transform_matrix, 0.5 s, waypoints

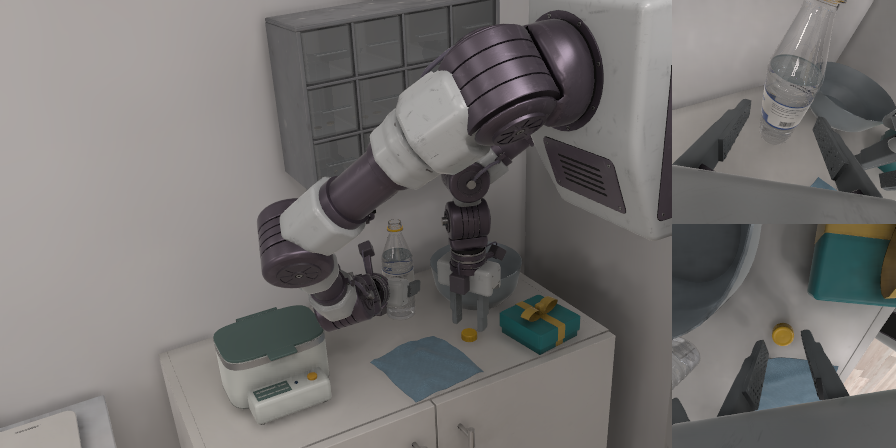R 465 -1 831, 0 0 -100, -88 -47 0, 43. L 592 94 890, 66 -64 -39, -70 -72 0, 84. Camera -528 642 1607, 85 -33 -42, -40 -91 -10
right matrix: 0.467 -0.884 0.001 0.465 -0.884 -0.467 -0.004 -0.001 0.004 0.001 -1.000 0.831; gripper: 0.043
left matrix: 0.285 -0.696 0.659 0.592 -0.273 -0.718 -0.640 0.094 0.919 0.002 -0.395 0.890; gripper: 0.084

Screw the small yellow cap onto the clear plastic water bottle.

right matrix: 0.467 -0.884 0.005 0.466 -0.884 -0.467 -0.002 -0.001 0.004 -0.003 -1.000 0.801
left matrix: 0.285 -0.694 0.661 0.625 -0.275 -0.720 -0.638 0.062 0.918 0.000 -0.396 0.887
